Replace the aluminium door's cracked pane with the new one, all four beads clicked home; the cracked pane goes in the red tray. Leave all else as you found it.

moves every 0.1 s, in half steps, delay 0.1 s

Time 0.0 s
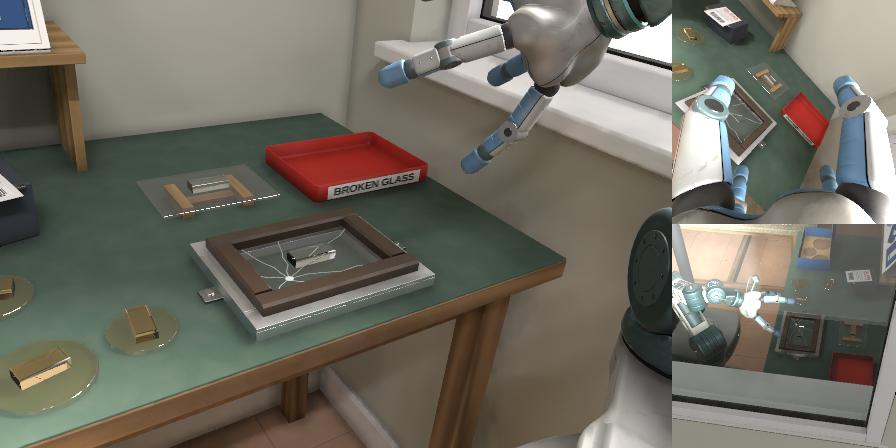C528 R535536409439556556572512568160t500407658i593500658m500593658r407500658e585523314

hold
Ri503500499r497500499
Ri511500495r489500495
Ri518500490r482500490
Ri522500486r478500486
Ri515500490r485500490
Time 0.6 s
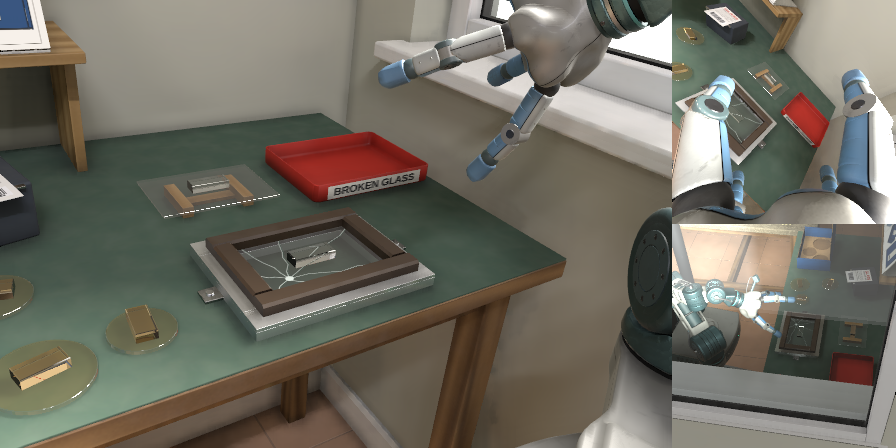C528 R535536409439556556572512568160t500407658i609500649m500593658r391500649e585523314

Ri512500491r488500491
Ri508500494r492500494
Ri506500495r494500495
Rt500501500i504500496m500499500r496500496
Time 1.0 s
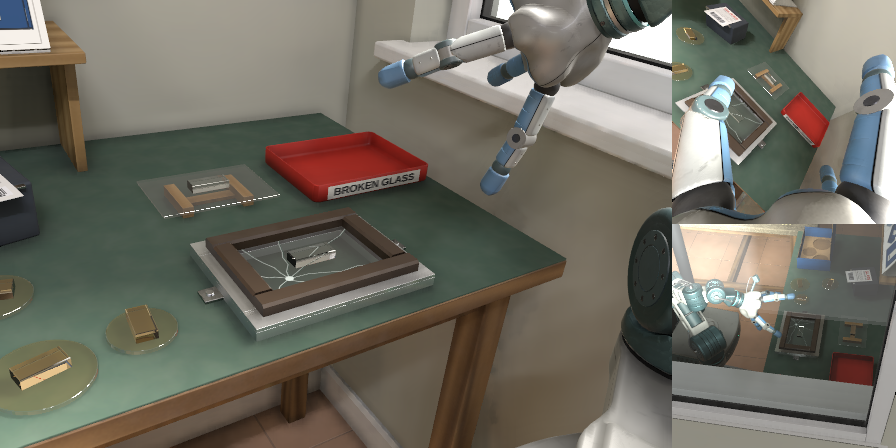C528 R535536409439556556572512568160t500407658i621500641m500593658r379500641e585523314

R500502502t500512500i502500498m500488500r498500498
R499502504498500498500
R497506508493500495500t500511499m500489499
R496508513491502493500t500511499m500490499
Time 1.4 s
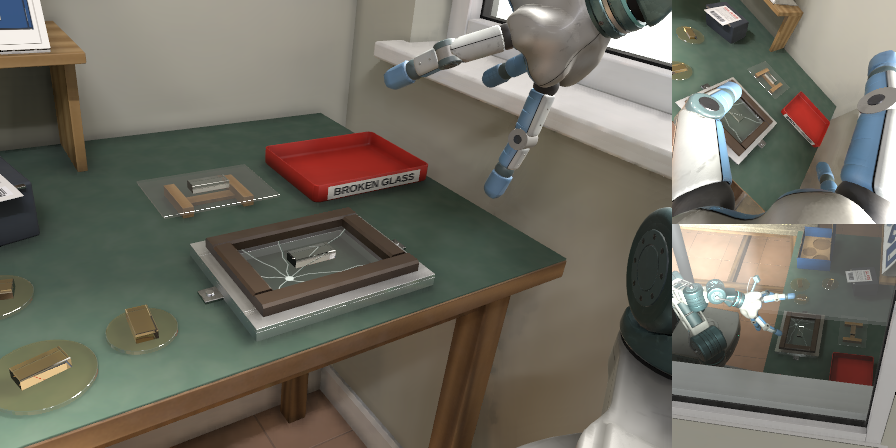C528 R535537409440558554573512568143t500419658i624500638m500581658r376500638e584522315

R494510515491502493500t500512500m500489500
R494512515491502493500t500512500m500488500
R494516517491500493500t500513500m500488500
R492516517491500491500t500512500m500488500
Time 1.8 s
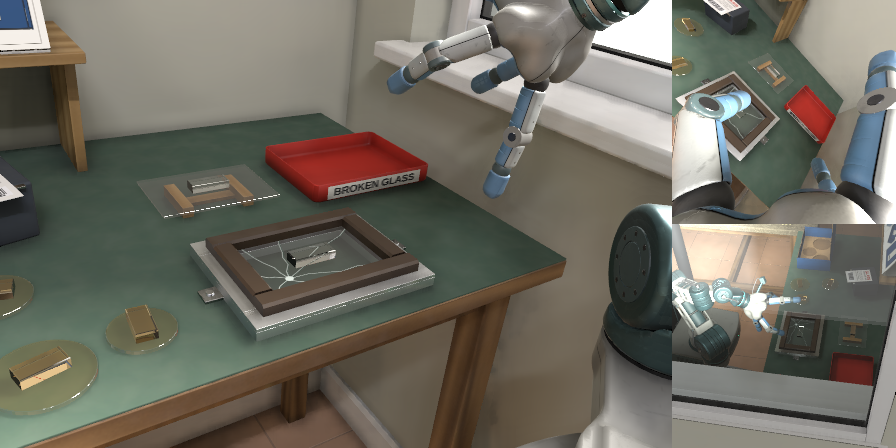C528 R533540413443565551574513566114t500434657i624500638m500568658r376500638e583518319

R492518515489502492500t500512500m500488500
R492518513489502492500t500512500m500488500
R492520513491502491500t500512500m500488500
R492520513491502491500t500512500m500488500
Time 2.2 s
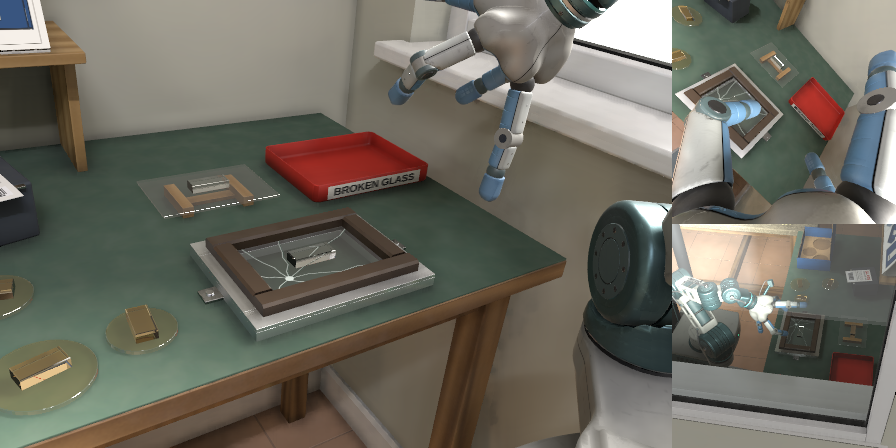C528 R532544416448572546575513565085t500450657i624500638m500554658r376500638e581515324

R490522512489502492500t500512500m500488500
R492522511489502492500t500512500m500488500
R489524510491502491500t500512500m500488500
R489526508491502491500t500512500m500487500
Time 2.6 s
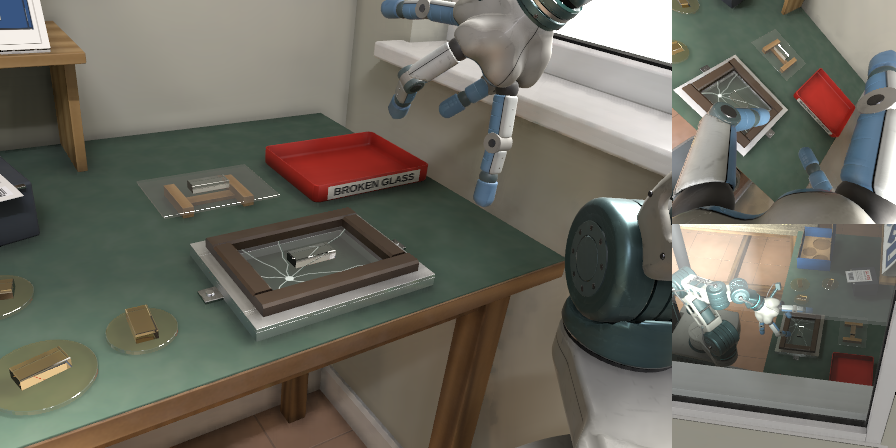C528 R530549418453578541577513563056t500465658i624500638m500540658r376500638e578513328

R489526508491502491500t500511500m500487500
R489528510491502491500t500505500m500488500
R487528508489502492500t500503500m500494500
R487530506489502492500m500498499
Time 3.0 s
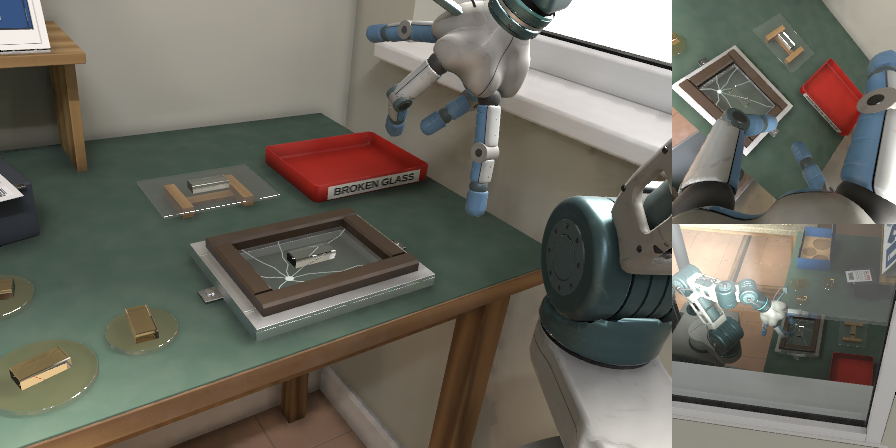C528 R528554419458583536578513561033t500474658i624500638m500527658r376500638e575511331

R489530506491502491500t500507498i498500502m500492497r502500502
R489532506491502491500t500501499i500500501m500497499r500500501
R486532504491502491500t500504498i498500502m500492497r502500502
R486534504491504491500t500497501i501500499m500502501r499500499
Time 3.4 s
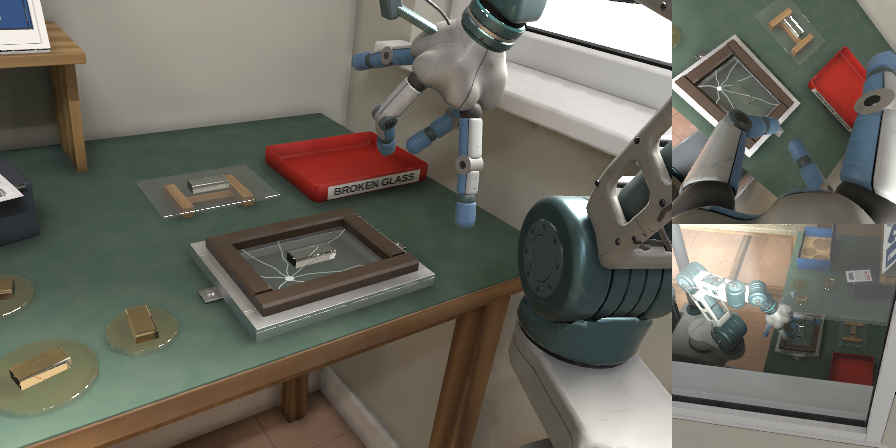C528 R525562420464589529580513559024t500478656i623500639m500522656r377500639e571508336

R484534502491502491500
R484536502491502491500m500504502
R486534502493502491500
R488530500493502493500
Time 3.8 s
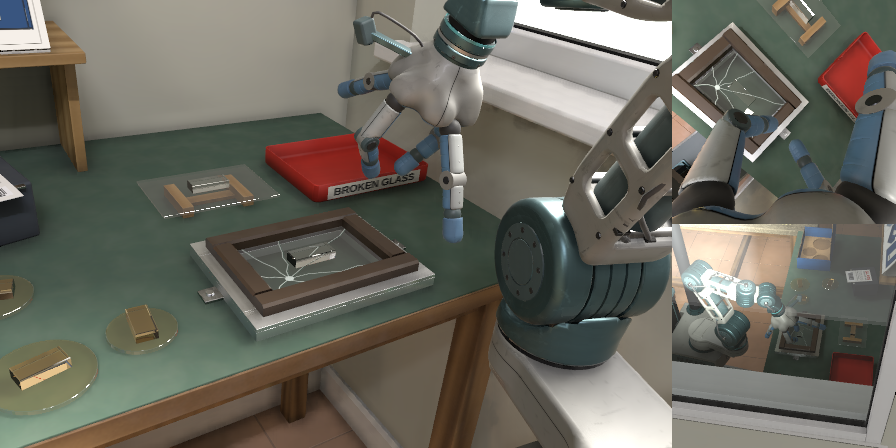C528 R522569421471593523581511557029t500476657i624500638m500524657r376500638e567506339

R490522499495502495500
R494516499495502495500
R496510499
hold
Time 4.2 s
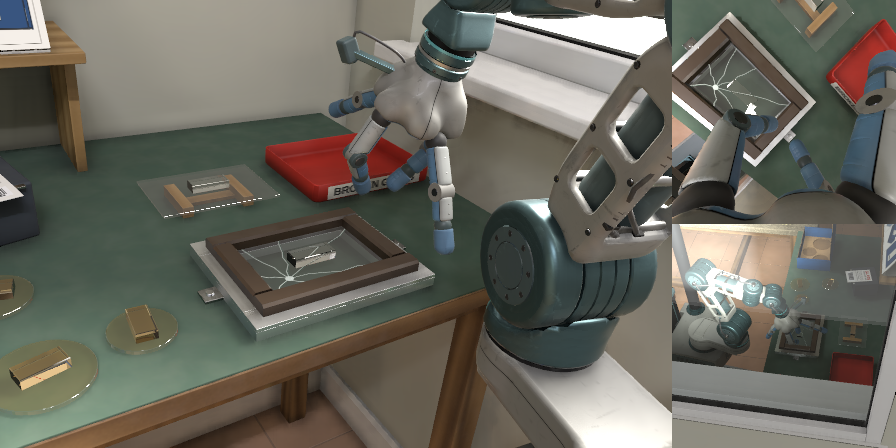C528 R521573420474594520582511556029t500476657i624500638m500524657r376500638e566504341

hold
R500502500500500498500
R498516500493500491500
R498532500485500482500
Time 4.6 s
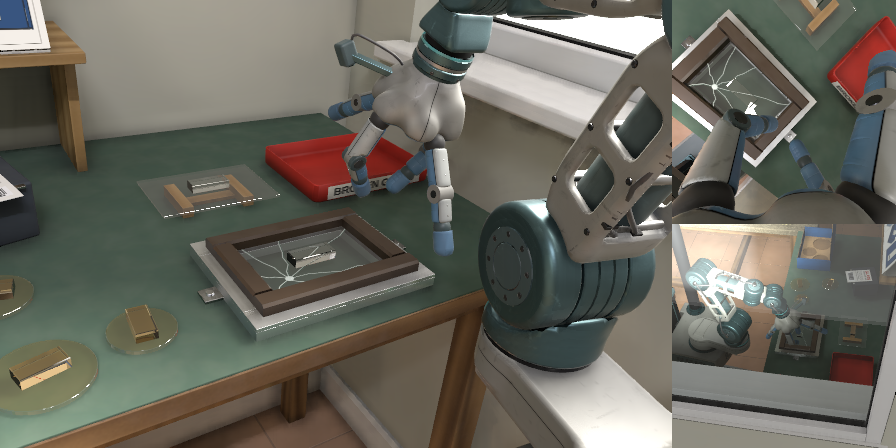C528 R521574420477595519583510555029t500476657i624500638m500524657r376500638e565504343

R496544503480500475500
R496546503478500471500
R496544501480500475500
R498540500485502480500
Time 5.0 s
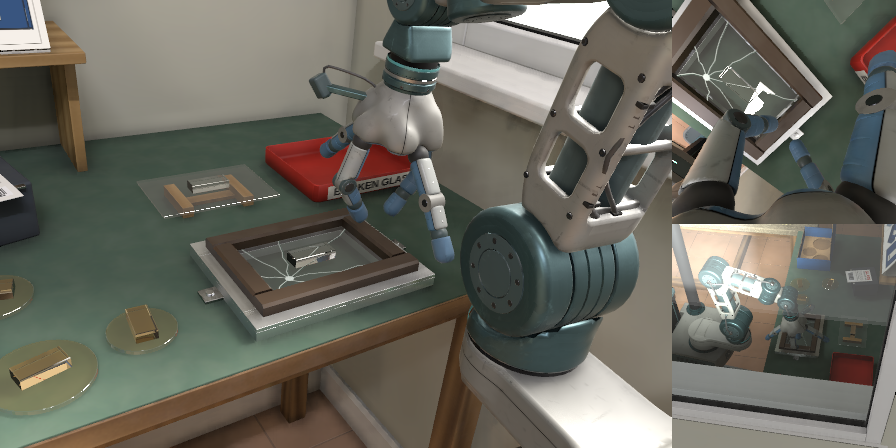C528 R521584420495600504584502554029t500476657i624500638m500524657r376500638e557499356

R500534500492502489500
R500526500497500494500
R500518500
R500514500
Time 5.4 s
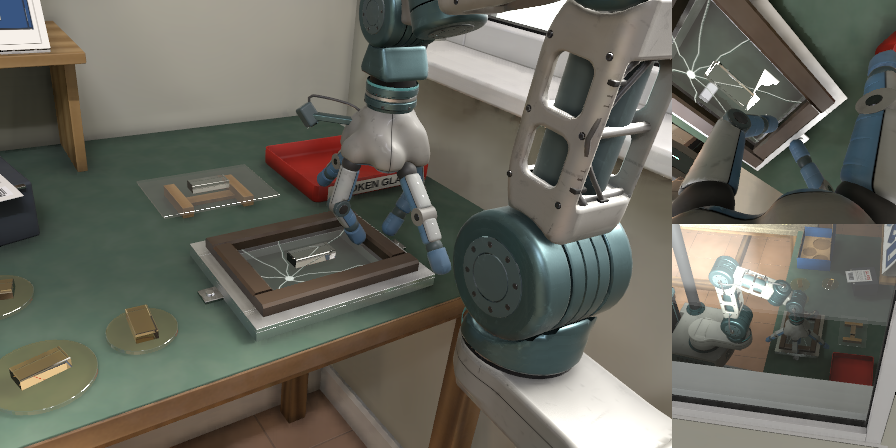C528 R521590420500600500584500554029t500476657i624500638m500524657r376500638e553499361

R500508500
hold
hold
Rt500504500m500496500
hold
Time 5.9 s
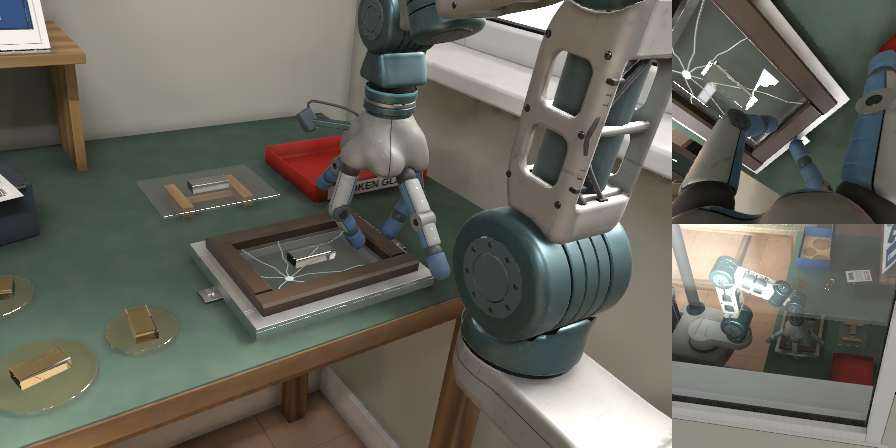C528 R521590420500600500584499554028t500477657i624500638m500524657r376500638e553499361

Rt500505500
Rt500505500m500496500
Rt500499500m500496500
Rt500509495i497500502m500485493r503500502
Rt500520488i494500505m500470481r506500505
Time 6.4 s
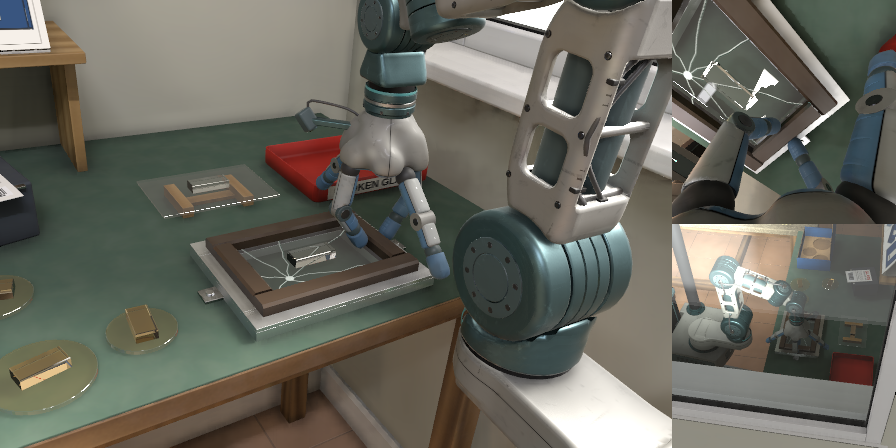C528 R521590420500600500584499554021t500480658i624500638m500520658r376500638e553499361

Rt500529481i493500506m500461469r507500506
Ri493500505m500462471r507500505
Ri493500505r507500505
Rt500527483i493500505r507500505
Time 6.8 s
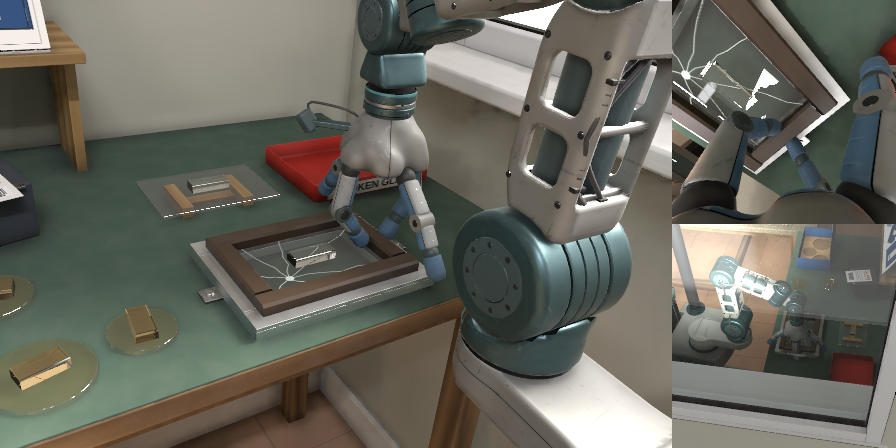C528 R521591420501600500584499554017t500482656i616500644m500518656r384500644e553499361

Ri493500505r507500505
Ri493500504r507500504
Ri493500504r507500504
R500496500i493500504m500462471r507500504
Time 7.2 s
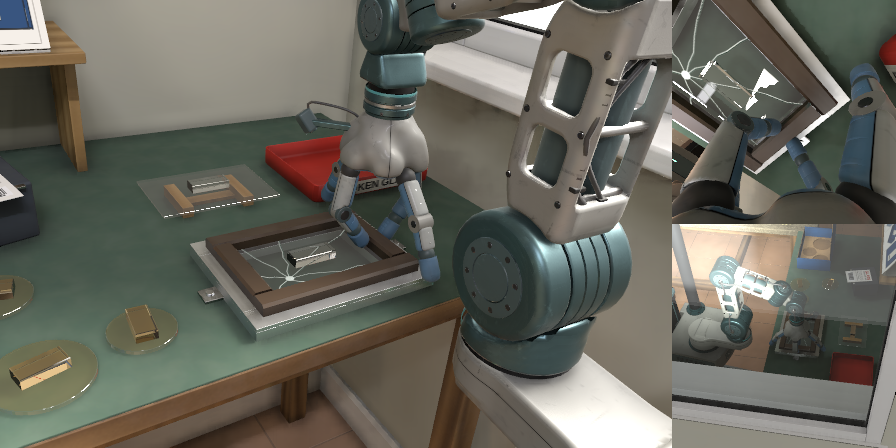C528 R521591420501600500584499554017t500482656i608500650m500518656r392500650e553499361

R500492500
R500488500i496500503r504500503
R500484500i496500503r504500503
R502490502i495500503r505500503
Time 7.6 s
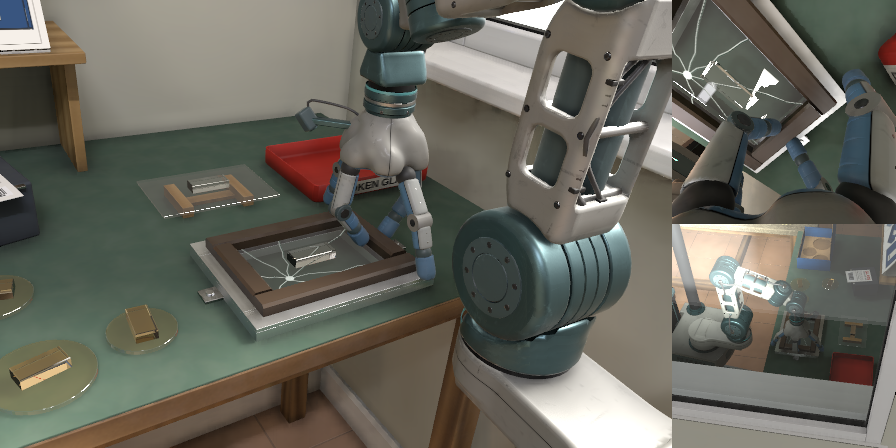C528 R521589420500600500584499554017t500482656i602500653m500518656r398500653e553499361

R507494505
R513498508
R518500510
R513506508
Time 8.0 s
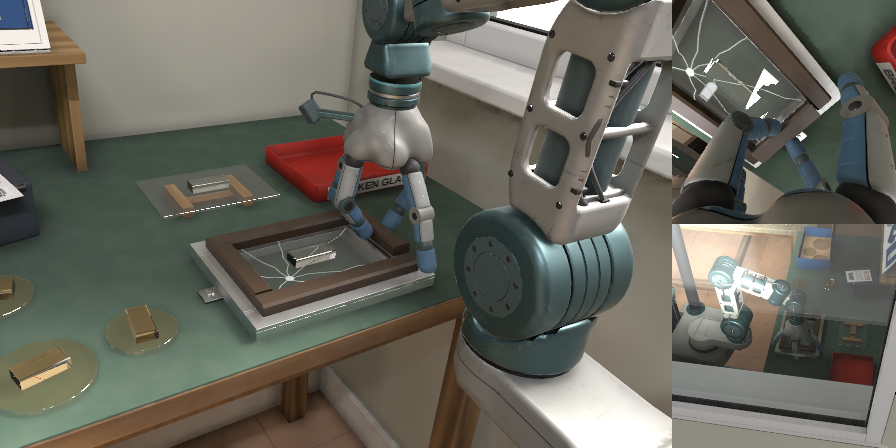C528 R522588421500600500584500554017t500482656i598500656m500518656r402500656e554499361

R509508505
R505512503t500515490m500477482
R504516501t500516490
Rt500493504i525500483m500508505r475500483
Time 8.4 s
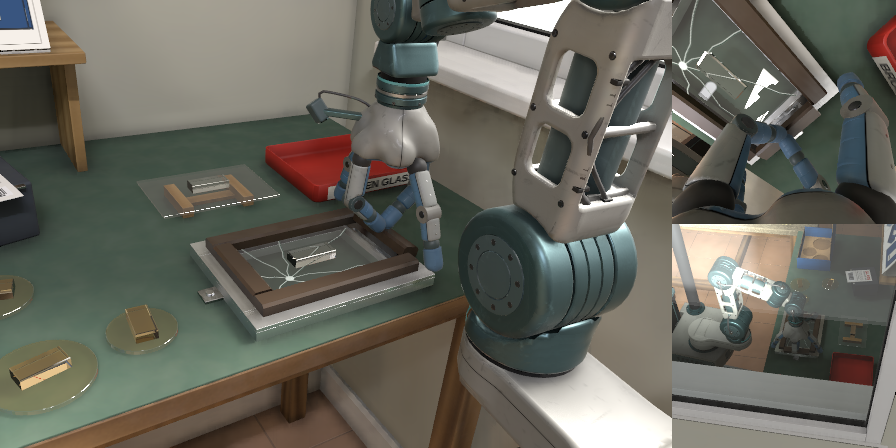C528 R524588422500600501584500554000t500492651i598500656m500504649r402500656e554499361

R502516502t500503499i521500487m500493497r479500487
Rt500513492i510500494m500480486r490500494
Rt500517489i493500505m500477482r507500505
Ri493500505r507500505
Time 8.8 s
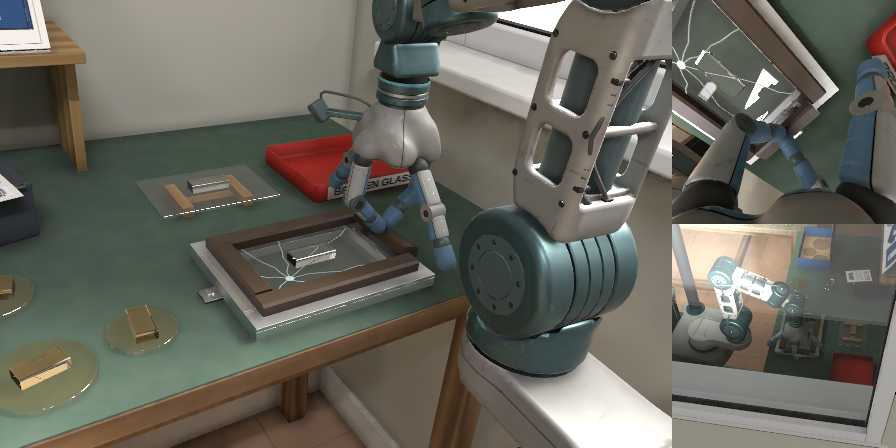C528 R524588422500600501584500554000t500490652i616500645m500504648r384500645e554499361

R500500502500500500500i493500505r507500505
Ri493500504r507500504
hold
hold
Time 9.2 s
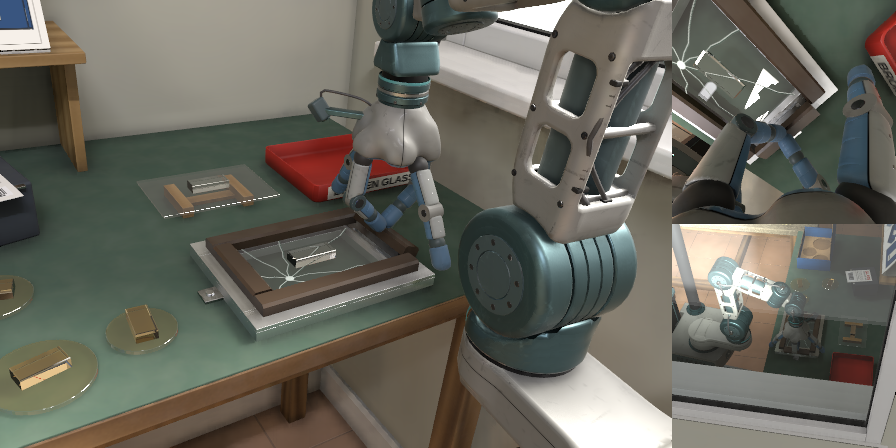C528 R524588423500600501584500554000t500491651i606500652m500503648r394500652e555499361

R500500500i496500502r504500502
Ri495500502r505500502
Rt500515489
Ri496500502m500479482r504500502
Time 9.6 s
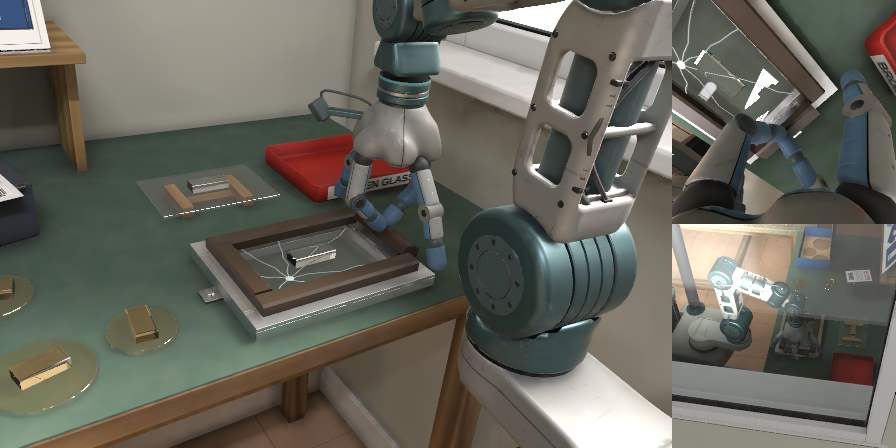C528 R524588423500600501584500554000t500491651i600500654m500503648r400500654e555499361

Rt500514489
Rt500511492i501500500m500484486r499500500
Rt500498499i512500493m500500497r488500493
Rt500483505i515500491m500521507r485500491
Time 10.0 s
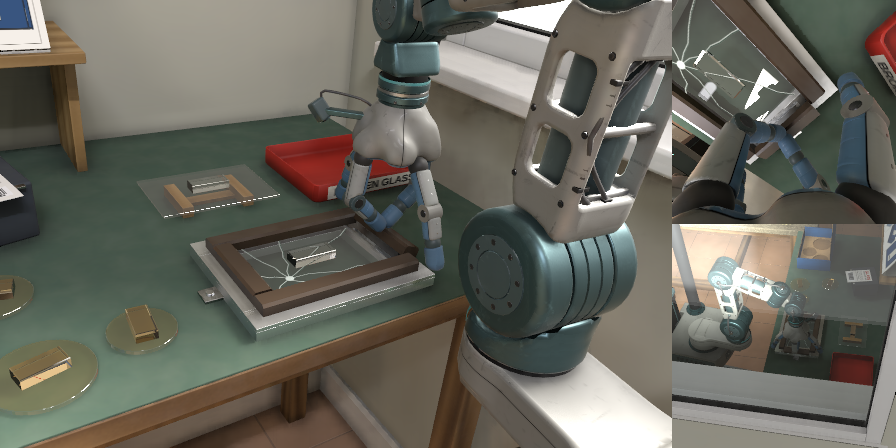C528 R524588423500600501584500554000t500490651i599500655m500503648r401500655e555499361

Rt500478507i519500488m500529509r481500488
Rt500483506i517500487m500525509r483500487
Rm500513504
Rt500499501m500504502
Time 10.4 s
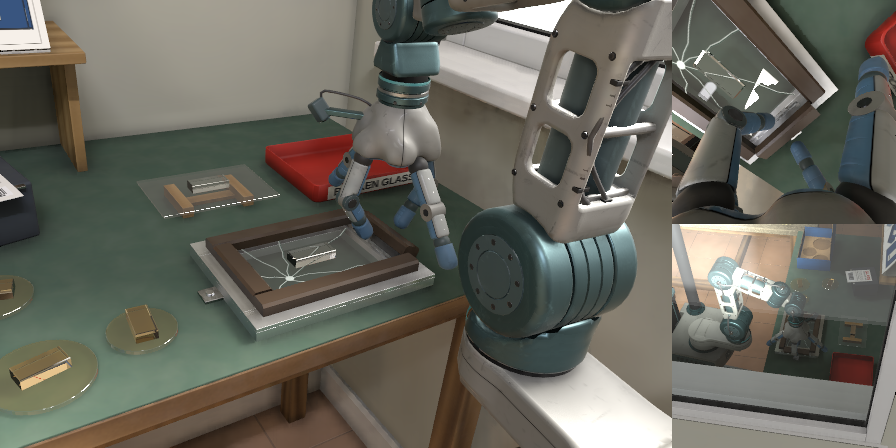C528 R524588423500600501584500554040t500470657i620500642m500529656r380500642e554499361

Rt500501500m500500501
hold
Rm500499500
Rt500501500m500499500
Rt500505500m500496500
hold
R500496498t500501500m500499500
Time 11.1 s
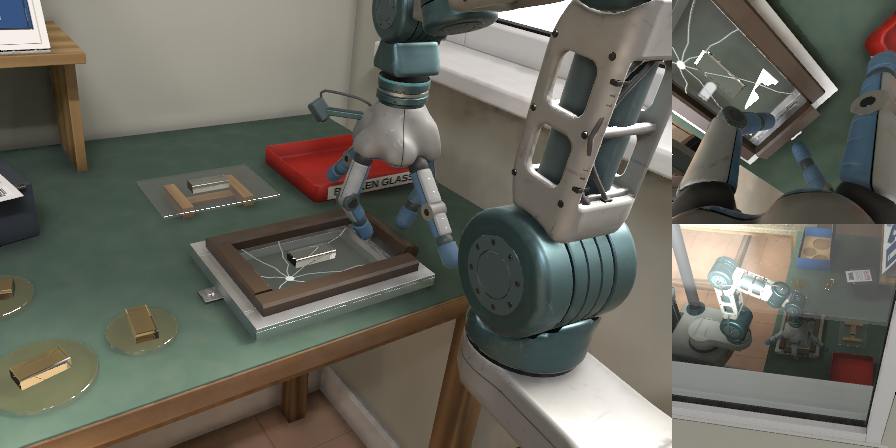C528 R524588423500600501584500554036t500473658i624500639m500528658r376500639e554499361

R499480496507500503500t500507497i499500501m500488496r501500501
R499462496515500508500t500501500i500500499m500499500r500500499
R495454493524500513500t500508497i499500501m500489495r501500501
R486452488531500518500t500498501i501500499m500503501r499500499
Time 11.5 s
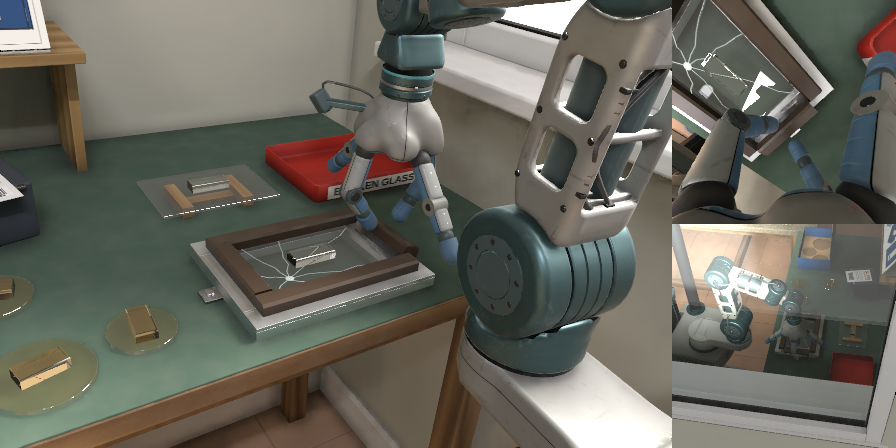C528 R524584422497600506584499554025t500478656i623500639m500521656r377500639e557499356

R470454476527500518500t500498501m500503502
R455456468519500520500m500505503
R433468457506498515500
R418478449496498513500
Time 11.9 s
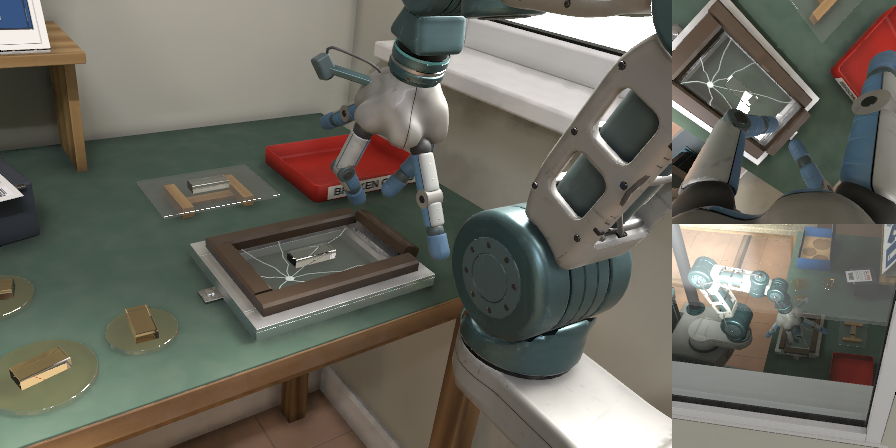C528 R518574418484596524584500554028t500476657i624500638m500523657r376500638e564505340

R407488442492498511500
R405498443490498512500
R409510444489496510500
R416522449489496508500
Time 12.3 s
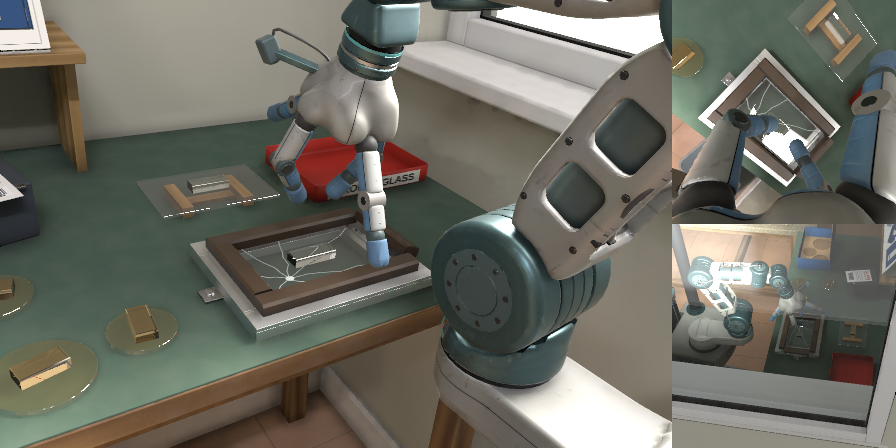C528 R500571407476595520583509554029t500476657i624500638m500524658r376500638e563505340

R429534457485498496500
R447542469483500482500
R463546483482500472500
R479546491483498468500
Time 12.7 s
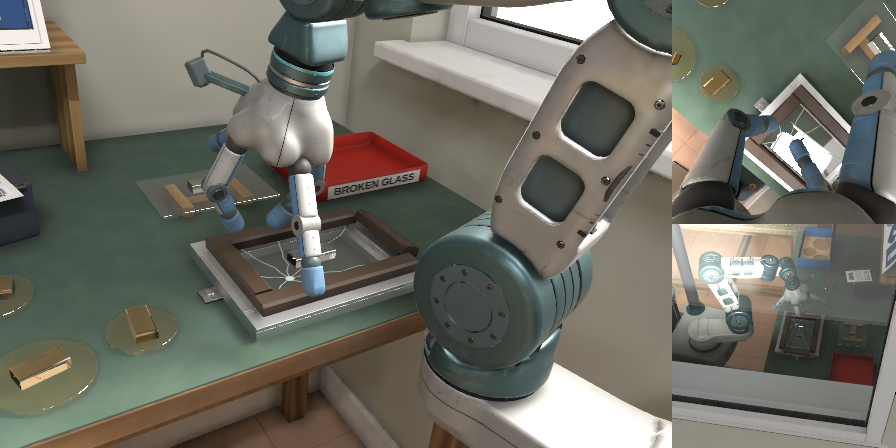C528 R484579397482598509583510554029t500476657i624500638m500524658r376500638e549500349

R489542495486498474500
R496538499491500481500
R500530500497500490500
R500524500
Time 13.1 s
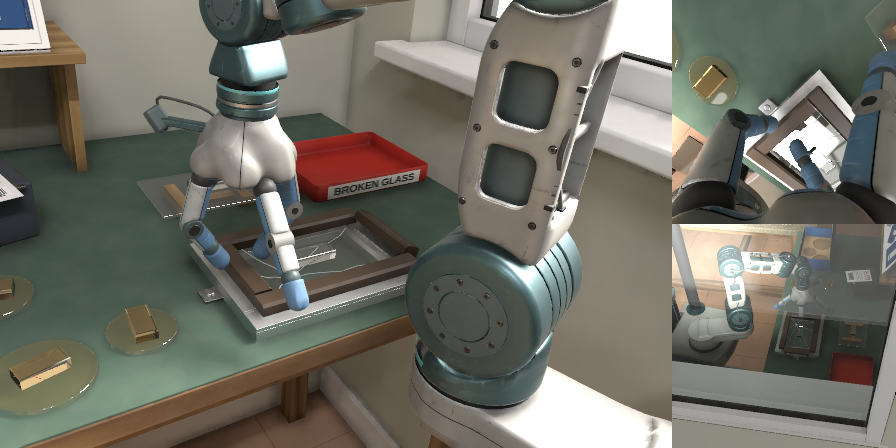C528 R482587396500600500584500554029t500476657i624500638m500524658r376500638e537499356

R500516500
R502512500
hold
hold
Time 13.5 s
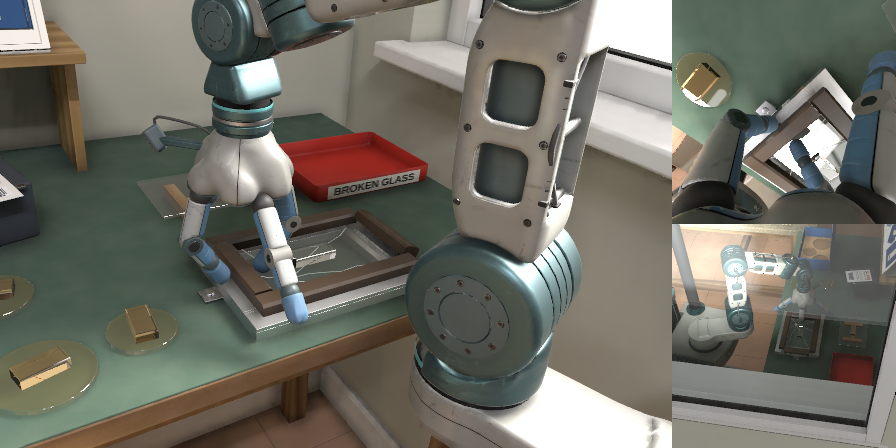C528 R482590395500600500584500554028t500476657i624500638m500524658r376500638e537499356

R500504502t500504500m500495500
hold
Rt500504500m500495500
Rt500504500m500499500
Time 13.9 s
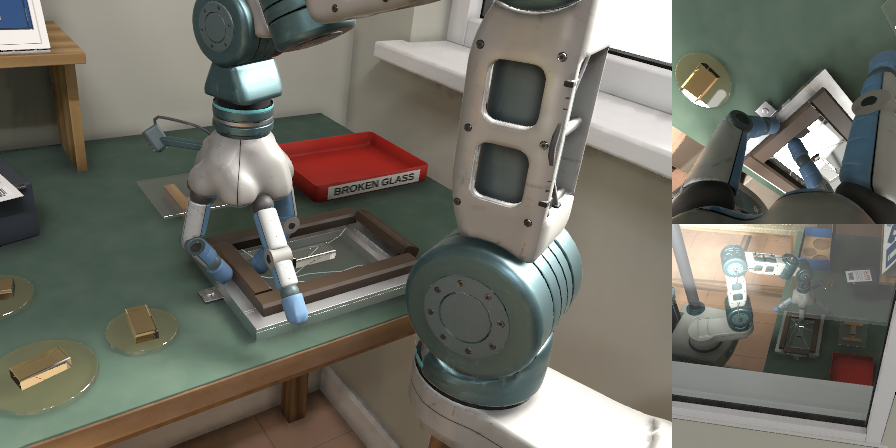C528 R482590396500600500584500554022t500479657i624500638m500521658r376500638e537499356

Rt500504498m500492496
Rt500515492i497500503m500475486r503500503
Rt500524485i494500506m500462473r506500506
Rt500526483i493500506m500459469r507500506
Ri493500506r507500506
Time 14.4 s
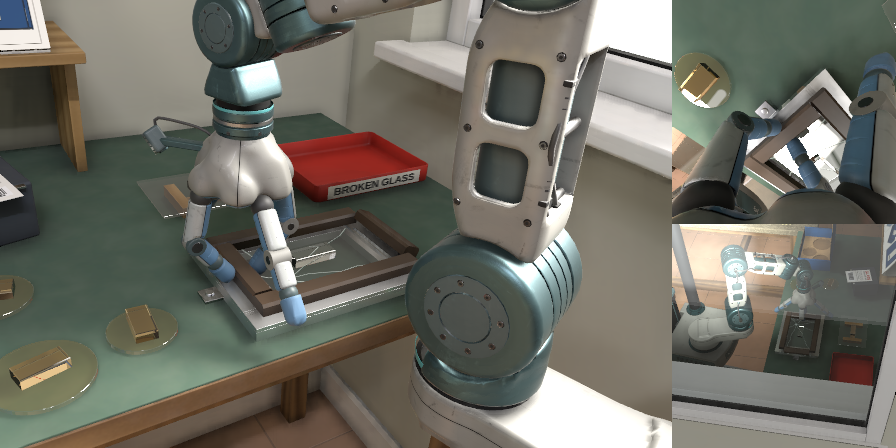C528 R482591396500600500584500554017t500482656i620500641m500518656r380500641e537499356

Ri493500505m500460470r507500505
Ri493500505r507500505
Ri493500505r507500505
Ri493500505r507500505
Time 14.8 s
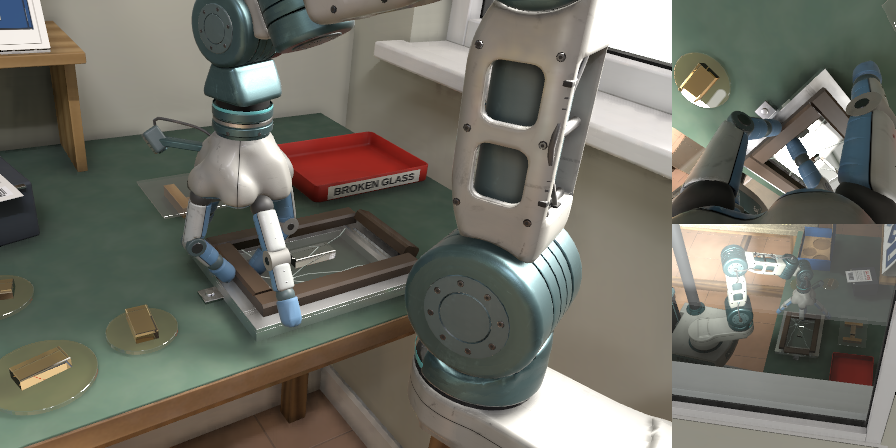C528 R482591396500600500584500554017t500482656i611500649m500518656r389500649e536499356

Ri493500504r507500504
R500500500i496500502r504500502
R500496500
R500490500i496500502r504500502
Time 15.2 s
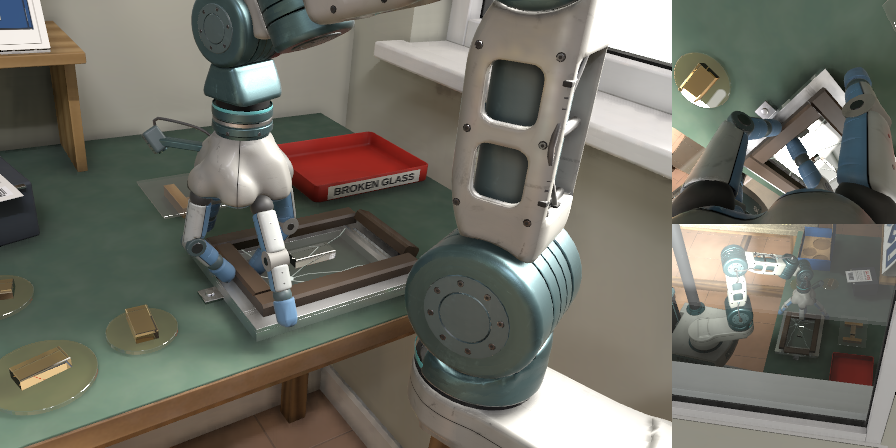C528 R482591396500600500584500554017t500482656i605500652m500518656r395500652e536499356

R500486500i495500503r505500503
R500484498
R495492497
R491496493
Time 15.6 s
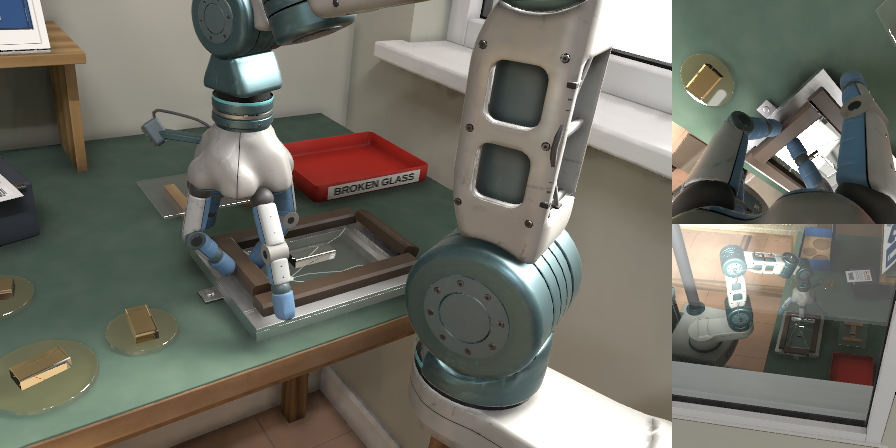C528 R482588395500600500584500554017t500483655i600500655m500518656r400500655e537499355

R487498492
R485502492
R487506494
R493510495
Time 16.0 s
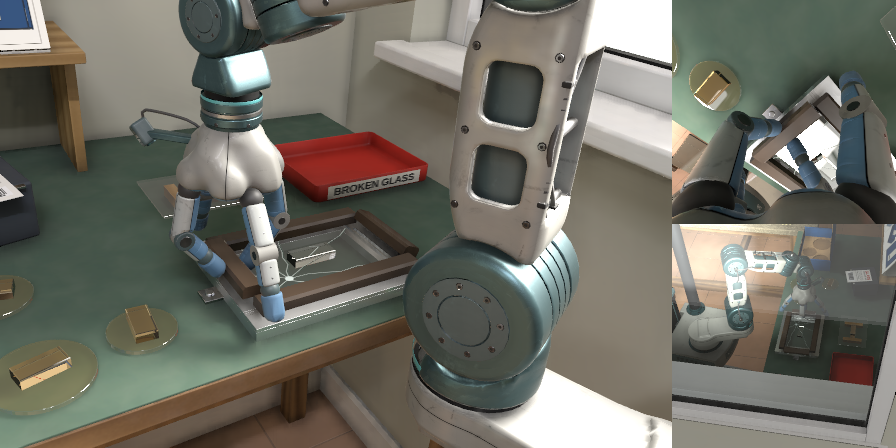C528 R479588394500600500584500554017t500483655i600500655m500518656r400500655e536499355

R498508498
R500506500
hold
hold
Rt500519489m500468479
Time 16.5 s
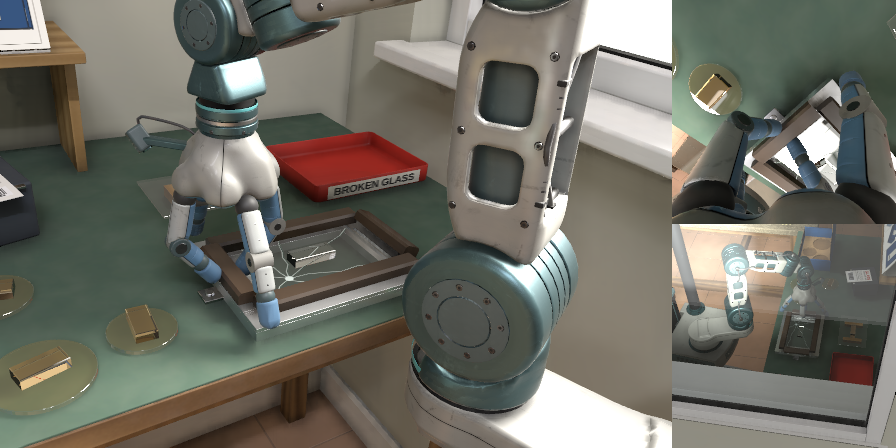C528 R479590393500600500584500554017t500482656i600500655m500519657r400500655e535499356

Rt500507497m500488494
Rt500499500m500501500
Rt500497500m500503500
Rt500495500m500505500
Rt500492501i512500493m500507500r488500493
Ri518500488r482500488
